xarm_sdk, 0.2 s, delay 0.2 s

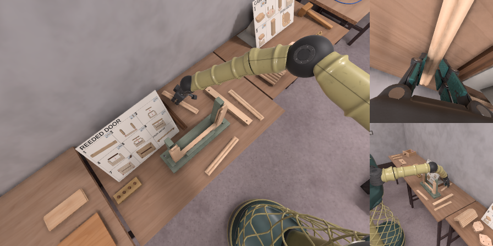R 965 -474 29, 37 -5 -93, 13 99 0, 31. Base. Camera 654 -15 952, 20 -34 -92, -90 -44 -3
arm.set_servo_cartesian([965.0, -474.1, 29.2, -180.0, 22.1, 172.4])
arm.set_gripper_position(233)
base.move(0.0, 0.0, 0.0)

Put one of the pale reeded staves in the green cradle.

arm.set_servo_cartesian([947.1, -471.8, 81.5, -171.8, 23.8, 181.4])
arm.set_gripper_position(2)
